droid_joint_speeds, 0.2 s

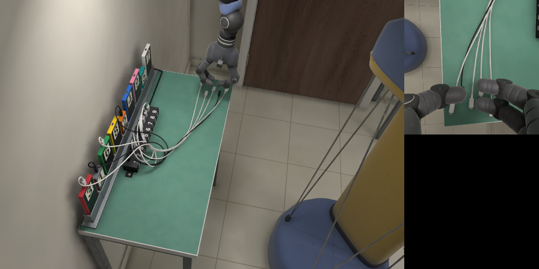R joints -14 91 -33 124 -36 -25 150, 402 -549 892, 18 5 -98, 76 -64 10, 13, tips 0 -19 158, 15 16 160, -15 16 160. Torso joints 929. Base. Camera 896 324 1889, -28 -54 -79, -91 41 4

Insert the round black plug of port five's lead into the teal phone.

[0.08, -0.19, 0.05, -0.17, -0.65, 0.08, -0.04, 0.91, 0.000, -0.008, 0.009, 0.000, 0.011, 0.009, 0.000, 0.016, 0.004, 0.001, 0.000, 0.000, 0.00]
